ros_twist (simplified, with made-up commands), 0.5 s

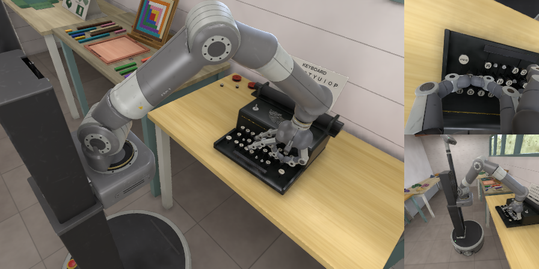R 551 -302 75, -2 8 -100, -24 97 9, 0, tips 0 -13 157, 30 119 162, 0 7 160, -30 119 161. Base. Camera -136 -575 784, 52 53 -67, 74 -67 5

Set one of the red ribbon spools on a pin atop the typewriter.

twist: {linear: {x: 0.000, y: 0.003, z: 0.019}, angular: {x: 0.00, y: 0.00, z: 0.00}}
gripper: {position: 0.007}
thumb: {thumb_x: 0.000, thumb_y: -0.016, thumb_z: 0.003}
index: {index_x: 0.000, index_y: 0.001, index_z: 0.000}
middle: {middle_x: 0.000, middle_y: 0.020, middle_z: 0.001}
ring: {ring_x: 0.000, ring_y: 0.006, ring_z: -0.005}
cmd_vel: {linear: {x: 0.000, y: 0.000}, angular: {z: 0.000}}
